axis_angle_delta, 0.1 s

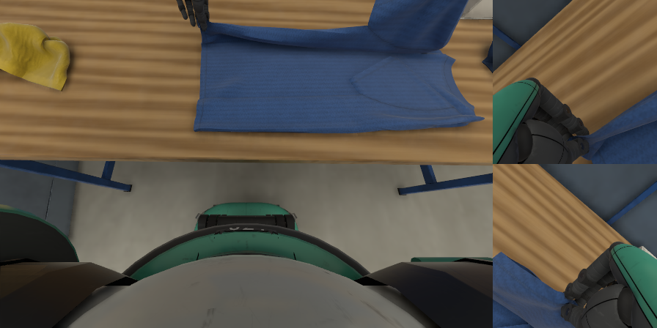R 593 -392 173, 0 1 -100, 100 1 0, 0, tips 15 37 123, 22 49 125, 4 47 126, -12 47 122, -28 49 110. L 633 106 64, 0 0 -100, -100 0 0, 0, tips 15 -38 124, 21 -51 126, 3 -47 124, -13 -47 122, -28 -49 109. Base. Head 0 58. Camera 171 0 352, 29 0 -96, 0 -100 0

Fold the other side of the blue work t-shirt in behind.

right position: -0.6 0.0 -0.4; thumb: 0.6 3.9 -2.2; index: -0.4 -2.3 -1.2; middle: 0.1 -1.2 -0.7; ring: 0.0 0.0 0.0; little: 0.0 0.0 0.0
left position: -0.2 0.0 0.0; thumb: 0.5 -4.2 -2.4; index: -0.3 2.6 -1.4; middle: 0.2 1.0 -0.6; ring: 0.0 0.0 0.0; little: 0.0 0.0 0.0
base: 0.0 0.0 0.0
